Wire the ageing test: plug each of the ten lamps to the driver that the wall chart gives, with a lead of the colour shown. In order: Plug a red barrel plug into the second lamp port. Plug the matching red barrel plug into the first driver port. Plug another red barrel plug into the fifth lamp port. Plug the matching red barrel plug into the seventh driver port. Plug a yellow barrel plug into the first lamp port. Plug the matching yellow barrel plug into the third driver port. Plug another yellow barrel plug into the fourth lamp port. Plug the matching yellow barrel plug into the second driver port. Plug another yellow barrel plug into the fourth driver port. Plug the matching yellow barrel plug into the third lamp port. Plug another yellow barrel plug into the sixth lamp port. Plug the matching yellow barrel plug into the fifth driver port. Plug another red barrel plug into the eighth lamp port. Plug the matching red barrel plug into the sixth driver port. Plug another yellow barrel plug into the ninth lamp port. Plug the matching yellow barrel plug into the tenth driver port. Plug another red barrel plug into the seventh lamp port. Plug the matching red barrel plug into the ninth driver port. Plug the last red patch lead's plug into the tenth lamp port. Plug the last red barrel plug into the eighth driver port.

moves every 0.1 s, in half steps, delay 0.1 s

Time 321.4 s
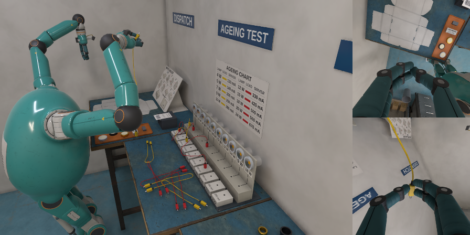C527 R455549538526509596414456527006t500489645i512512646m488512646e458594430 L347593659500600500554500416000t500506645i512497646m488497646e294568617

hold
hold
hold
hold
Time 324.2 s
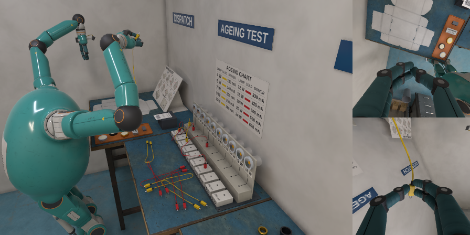C527 R455549538526509596414456527006t500489645i512512646m488512646e458594430 L347593659500600500554500416000t500506645i512497646m488497646e294568617

hold
hold
hold
hold
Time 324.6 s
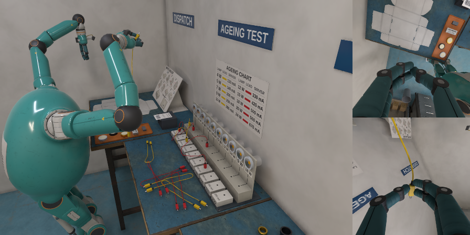C527 R455549538526509596414456527006t500489645i512512646m488512646e458594430 L347593659500600500554500416000t500506645i512497646m488497646e294568617

hold
hold
hold
hold
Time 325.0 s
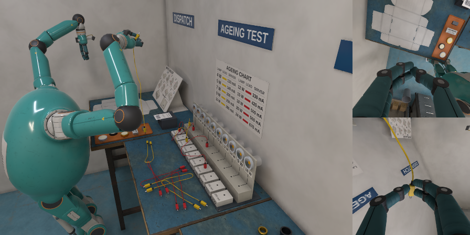C527 R455549538526509596414456527006t500489645i512512646m488512646e458594430 L347593659500600500554500416000t500506645i512497646m488497646e294568617

hold
hold
hold
hold
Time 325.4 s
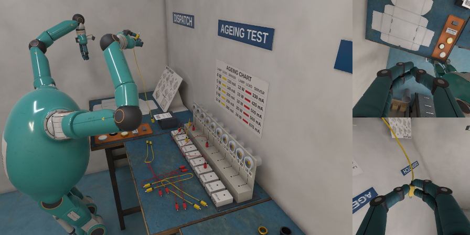C527 R455549538526509596414456527006t500489645i512512646m488512646e458594430 L347593659500600500554500416000t500506645i512497646m488497646e294568617

hold
hold
hold
hold
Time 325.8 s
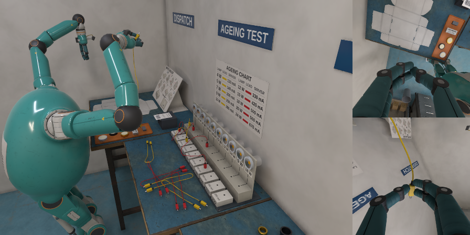C527 R455549538526509596414456527006t500489645i512512646m488512646e458594430 L347593659500600500554500416000t500506645i512497646m488497646e294568617

hold
hold
hold
hold
